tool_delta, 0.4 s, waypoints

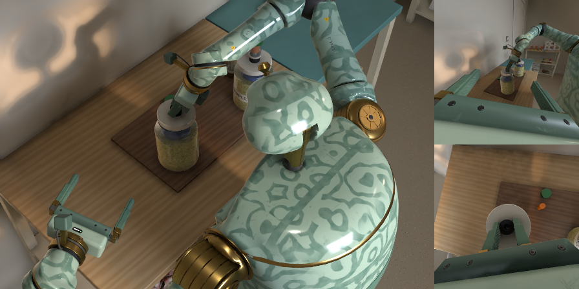R -111 1112 996, -43 89 15, 33 0 94, 29. L -234 963 633, 31 7 95, 91 25 -32, 110. Base. Camera 1331, 0 79 62, 100 0 0

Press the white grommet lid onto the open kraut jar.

R492497521500500500490 L500501501500500500500
